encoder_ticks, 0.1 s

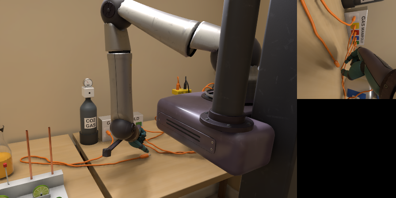R joints -34 73 1 111 80 -59 -52, 418 35 828, -5 -70 -71, 99 -10 4, 11, tips 15 29 124, 15 66 125, 6 44 74, -10 40 66, -22 39 60. Torso joints 813. Base. Camera -303 462 1253, 83 -50 -25, -51 -86 4
1660,2877,2063,3313,2958,1378,1451,11,15,29,124,15,66,125,6,44,74,-10,40,66,-22,39,60,813,0,0,2048

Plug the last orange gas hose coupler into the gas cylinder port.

1661,2883,2062,3309,2955,1380,1453,11,16,29,124,14,66,125,6,44,74,-10,40,65,-21,39,60,813,0,0,2048
